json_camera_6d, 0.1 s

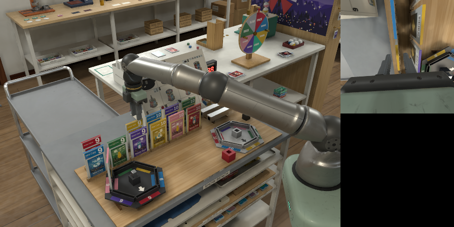R -137 5 1339, 3 85 53, 60 41 -69, 30. Base. Camera 1741, -2 -85 -53
{"arm": {"position": [-0.137, 0.005, 1.339], "rotation": [0.799, -0.336, 0.498, 0.601, 0.412, -0.685], "gripper": 0.030}, "base": [0.000, 0.000, 0.000]}

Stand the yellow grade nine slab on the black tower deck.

{"arm": {"position": [-0.142, 0.008, 1.336], "rotation": [0.799, -0.337, 0.499, 0.601, 0.412, -0.684], "gripper": 0.030}, "base": [0.000, 0.000, 0.000]}
